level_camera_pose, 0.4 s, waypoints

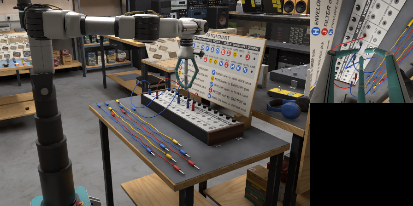R 145 435 1456, 0 100 1, -92 1 -40, 23, tips 0 -18 199, 16 9 199, -15 9 199. Base. Camera 607, -1 34 94, 100 2 0
R536609614500600501408501460023t500500500i500500500m500500500 B500500500

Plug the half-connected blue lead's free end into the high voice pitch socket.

R520597616503599515422511439024m499500500
